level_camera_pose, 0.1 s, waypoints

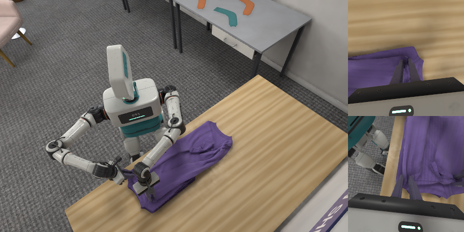R -357 1237 467, 34 91 25, 61 -1 -79, 18. L -226 1237 334, 5 97 -22, -80 -10 -60, 18. Base. Camera 2097, -7 82 57, 100 8 0
R411809367534591525561499421018 L444809333505597478420490440018 B500500500

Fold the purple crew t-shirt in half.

R410810367534591526561500421034 L443810333504597478420490440034
